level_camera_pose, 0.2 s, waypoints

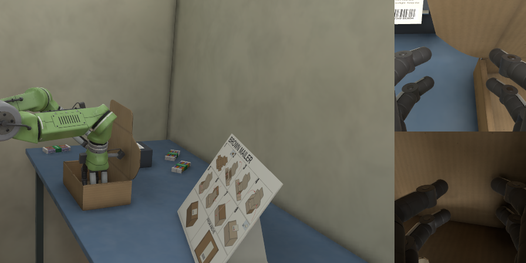R -291 567 1376, -12 97 23, 48 26 -84, 45, tips 18 -20 147, 18 41 151, -18 50 150, -18 -19 147. L -333 475 1569, 69 64 33, 44 -1 -90, 60, tips 19 37 147, 18 -38 147, -18 -38 147, -18 39 147. Base. Camera 603, 2 25 97, 100 -9 0
R427642594488597523548526416045t500500500i500500500m500500500r500500500 L417619642569564533544499410060t500500500i500500500m500500500r500500500 B500500500

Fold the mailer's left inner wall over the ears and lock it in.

R427632594488596523548526416034i500484497m500488500 L409618656558577527546496411061i500499500
